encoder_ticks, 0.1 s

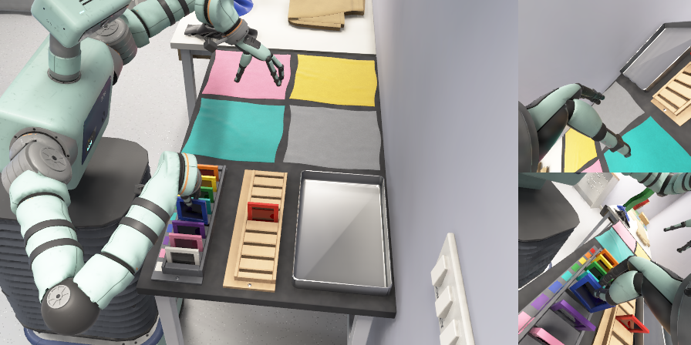R joints 59 75 -27 134 131 -83 2, 383 -150 107, 0 0 -100, 0 100 0, 0, tips 13 33 104, 17 45 105, 1 44 104. L joints 109 69 -57 122 117 -116 116, 500 137 233, 0 0 -100, -100 0 0, 81, tips 13 10 103, 18 -89 104, 3 -90 105. Torso joints 137. Base. Camera 628 -935 973, -8 71 -70, 99 11 0
2723,2905,1735,3567,3536,1103,2075,0,13,33,104,17,45,105,1,44,104,3283,2834,1395,3441,3382,726,3365,81,13,10,103,18,-89,104,3,-90,105,137,0,0,2048

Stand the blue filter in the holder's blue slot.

2719,2899,1735,3556,3553,1096,2052,0,14,63,88,16,25,94,5,33,98,3283,2834,1395,3440,3382,726,3365,81,13,10,103,18,-89,104,3,-90,105,137,0,0,2048
